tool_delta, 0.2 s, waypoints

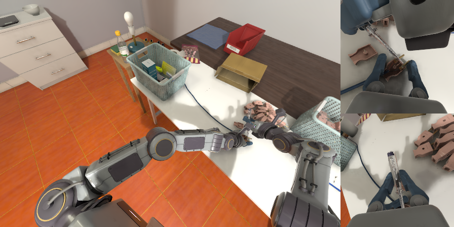R 378 495 252, -16 58 80, 97 25 1, 5. L 370 545 176, 85 47 23, 26 0 -96, 46. Base. Camera 560, 0 87 50, 100 0 0

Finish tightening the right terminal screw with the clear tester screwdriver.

R500500500500500500495 L499501500494500503500 B500500500
